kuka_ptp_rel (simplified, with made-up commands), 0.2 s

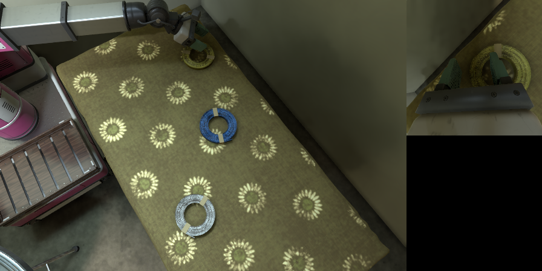R joints -65 90 171 156 -17 -38 -158, 404 900 804, 50 63 -59, 78 -63 -1, 56. Camera 944 543 1571, -28 19 -94, 55 84 1

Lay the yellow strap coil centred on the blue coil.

PTP_REL {A1 -0.05, A2 -0.72, A3 0.5, A4 0.5, A5 -0.35, A6 0.67, A7 0.44}
